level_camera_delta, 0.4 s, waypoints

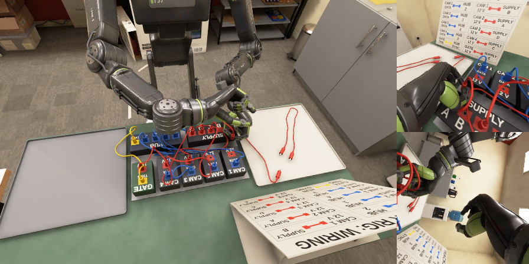R 156 383 319, 92 31 -25, 33 -22 92, 13, tips 15 27 124, 15 67 125, 6 43 74, -10 41 66, -22 39 59. L 155 570 364, -27 78 -56, -87 5 48, 2, tips 18 -32 108, 18 -55 110, 6 -45 63, -10 -43 56, -22 -42 51. Base. Camera 625, 4 82 56, 100 -5 0

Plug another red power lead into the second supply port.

R500500500500500500499t500500500i500500500m500500500r500500500l500500500 L494504498502531499498t500491495i502512492m500501501r500500500l500500500 B500501500
